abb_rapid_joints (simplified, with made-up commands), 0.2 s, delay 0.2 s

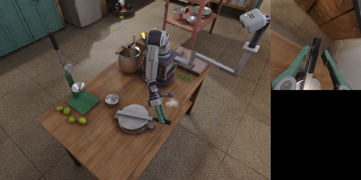R joints -22 54 128 139 46 -49, 363 259 108, 30 63 -71, 83 19 52, 38. Camera 869 465 924, -53 -41 -74, -62 79 0
MoveAbsJ [-22.2,53.8,128.3,138.7,46.1,-49.5], v10, fine, tool0;
g_MoveTo 37.6;

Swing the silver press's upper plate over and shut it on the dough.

MoveAbsJ [-22.2,50.9,130.3,138.0,45.4,-48.5], v60, fine, tool0;
